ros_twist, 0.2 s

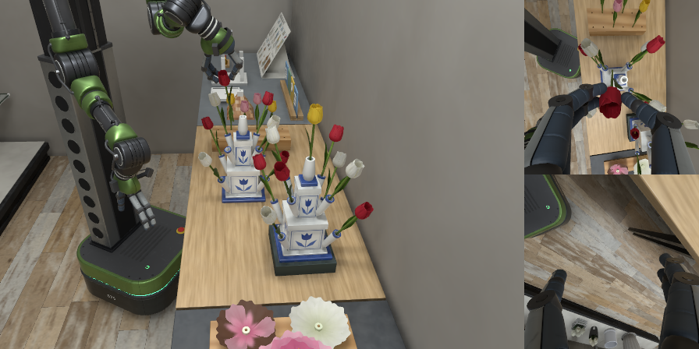R 407 -394 80, 12 -5 -99, 95 -27 13, 126, tips 0 -75 146, 12 74 147, -12 74 147. L 552 -94 432, -5 34 -94, 94 33 7, 23, tips 0 22 145, 12 -15 146, -12 -22 146. Base. Camera 1113 -1084 873, -33 75 -57, 91 41 2

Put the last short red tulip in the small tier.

right_twist: {linear: {x: 0.000, y: 0.000, z: 0.000}, angular: {x: 0.00, y: 0.00, z: 0.00}}
right_gripper: {position: 0.126}
right_thumb: {thumb_x: 0.000, thumb_y: 0.000, thumb_z: 0.000}
right_index: {index_x: 0.000, index_y: 0.000, index_z: 0.000}
right_middle: {middle_x: 0.000, middle_y: 0.000, middle_z: 0.000}
left_twist: {linear: {x: -0.009, y: -0.179, z: -0.042}, angular: {x: 0.13, y: 0.03, z: -0.69}}
left_gripper: {position: 0.020}
left_thumb: {thumb_x: 0.000, thumb_y: 0.000, thumb_z: 0.000}
left_index: {index_x: 0.000, index_y: 0.000, index_z: 0.000}
left_middle: {middle_x: 0.000, middle_y: 0.000, middle_z: 0.000}
cmd_vel: {linear: {x: 0.000, y: 0.000}, angular: {z: 0.00}}
